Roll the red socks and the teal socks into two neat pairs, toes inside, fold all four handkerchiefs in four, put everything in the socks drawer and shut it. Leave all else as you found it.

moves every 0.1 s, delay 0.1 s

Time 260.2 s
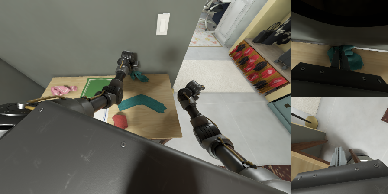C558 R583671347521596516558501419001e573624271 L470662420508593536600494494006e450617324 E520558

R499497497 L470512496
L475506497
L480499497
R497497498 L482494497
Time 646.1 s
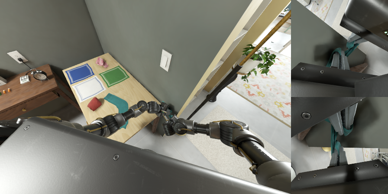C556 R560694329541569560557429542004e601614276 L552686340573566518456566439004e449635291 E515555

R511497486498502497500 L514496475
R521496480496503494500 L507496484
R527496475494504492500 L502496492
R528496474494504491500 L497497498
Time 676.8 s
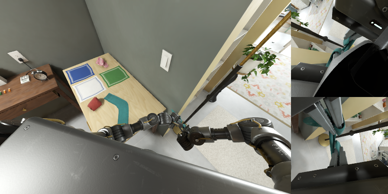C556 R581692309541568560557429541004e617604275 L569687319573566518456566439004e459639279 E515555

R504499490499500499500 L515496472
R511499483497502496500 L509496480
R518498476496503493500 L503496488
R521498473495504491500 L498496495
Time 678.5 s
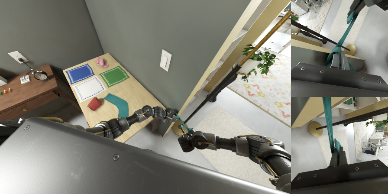C556 R590690302557565551550424541004e622612261 L563686325576564511452566442004e455637286 E515555

R492506497501494506500 L523499470
R490505499502494508500 L523499469
R488503501502495508500 L523498467
R489502501502495507500 L523497464
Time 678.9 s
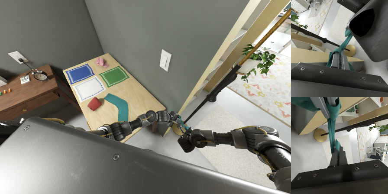C556 R584692306546567558555427541004e619606270 L568686320574565516455566440004e458638281 E515555

R492501499502496505500 L523496462e514501488
R496501497501498504500 L523496462
R499500495500499503500 L521496465499509498500
R500500494
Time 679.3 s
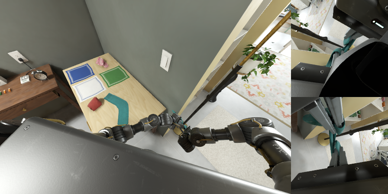C556 R582692308541568561557429541004e617603276 L571687317573566518456566439004e460639278 E515555

hold
hold
L518496468
hold
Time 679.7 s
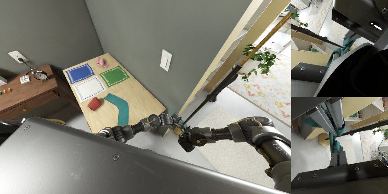C556 R582692308541568561557429541004e617603276 L571687317573566518456566439004e461639277 E515555

R504499490499500499500 L516496471
R511499483497502496500 L510496479
R518499476496503493500 L503496487
R522498473495504491500 L498496495
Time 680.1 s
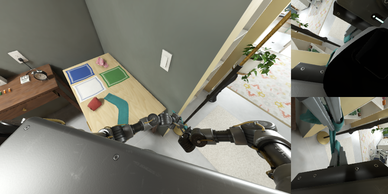C556 R585692305546568557555427542004e620606270 L569686318574565516454566440004e459638279 E515555

R522499472494504491500 L495497501
R521500471493503491500 L493497505
R520501471493502491500 L492498507
R519502472493501493500 L493499505
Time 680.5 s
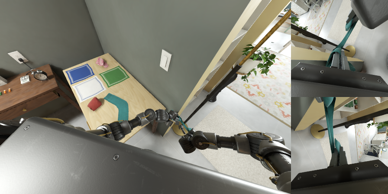C556 R591690300556565551550424542004e623611261 L565686322576564511452566442004e456637284 E515555

R517502474494500495500 L497498502
R514503476495500496500 L500498500
hold
hold
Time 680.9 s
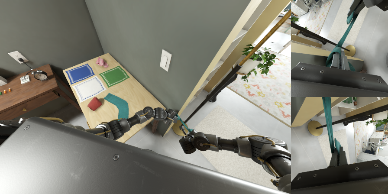C556 R592690299558564549549424542004e623612259 L564686324576564511452566442004e455637285 E515555

hold
hold
hold
R504505485498497501500 L510499485
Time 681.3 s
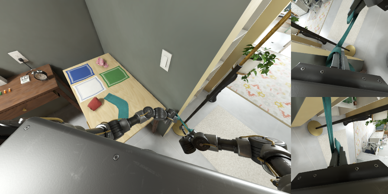C556 R592690299558564549549424542004e623612259 L564686324576564511452566442004e455637286 E515555

R497506492500495504500 L518499475
R492505497501494506500 L523498470
R489505499502494508500 L524498469
R489504501502494508500 L523498466
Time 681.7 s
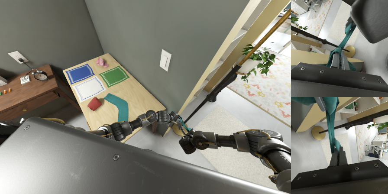C556 R587692303549566556554426541004e620607268 L569686319575565514454566441004e459638281 E515555

R489502501501495507500 L524497463
R491501499501496505500 L524496461
R495501496501498504500 L523496461
R499500495501499503500 L521496464
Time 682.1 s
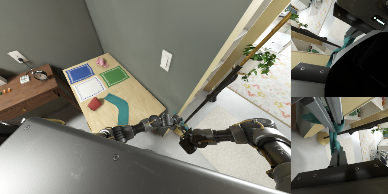C556 R584692305542568560556428542004e619603274 L572687315574566517455566440004e461639277 E515555

hold
hold
hold
L519495468
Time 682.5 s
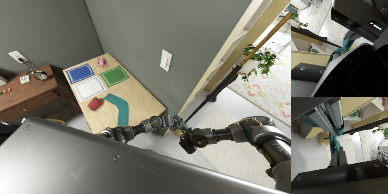C556 R584692305541568561557429541004e618602276 L573687315573566518456566439004e462639276 E515555

hold
R503500490499500500500 L516495471
R510499483497501496500 L510495478
R518498476495503493500 L504496487
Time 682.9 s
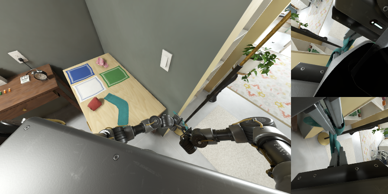C556 R585692304543568559556428542004e619604273 L572686315574565517455566440004e461639277 E515555

R522498472495504491500 L499496494
R523499472494504491500 L495497500
R521500472493503491500 L493497504
R521501471493502491500 L493498506
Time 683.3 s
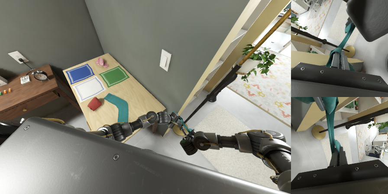C556 R591691300554566552551425541004e624609262 L568686319576564512453566442004e458638282 E515555

R519502471494501493500 L494499505
R517503473494501494500 L496498502
R514504476 L500498500
hold
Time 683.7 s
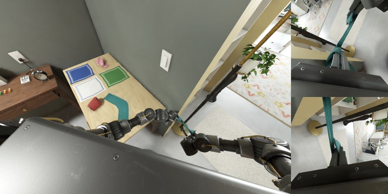C556 R594690297559564549549423542004e624611258 L565686322576564511452566442004e456637285 E515555

hold
hold
hold
hold
hold
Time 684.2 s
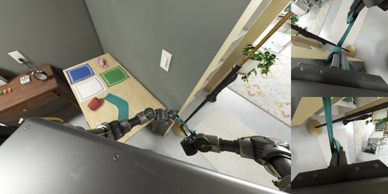C556 R594690297559564549549423542004e625611258 L566686322576564511452566442004e456637285 E515555

R504505485498497501500 L510498485
R496505492500495505500 L518498475e512503485
R492505496501493507500 L523498470
R490505499502494508500 L522499469
